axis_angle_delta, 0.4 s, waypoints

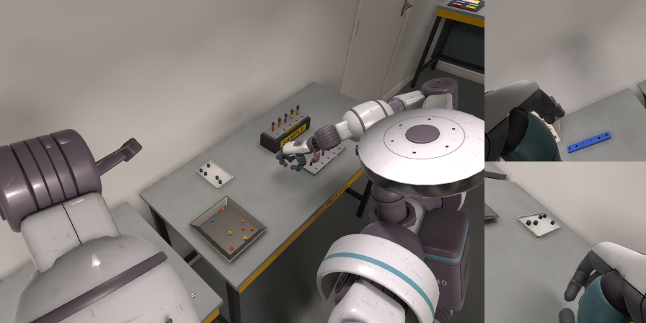R 529 -359 77, 9 0 -100, 99 5 9, 3, tips 24 41 133, 26 76 136, 9 54 93. L 502 515 675, 0 0 -100, -100 0 0, 119, tips 21 14 152, 30 -130 154, 6 -130 154. Base. Camera 100 610 1130, 41 -59 -70, -83 -56 -2

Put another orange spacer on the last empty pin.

right position: 2.4 14.5 -1.1; rotation: 0.00 -0.01 1.00 17.7; thumb: 0.0 0.0 0.0; index: 0.0 0.0 0.0; middle: 0.0 0.0 0.0
left position: 0.0 0.0 0.0; rotation: -0.94 -0.33 -0.07 0.1
base: 0.0 0.0 0.0
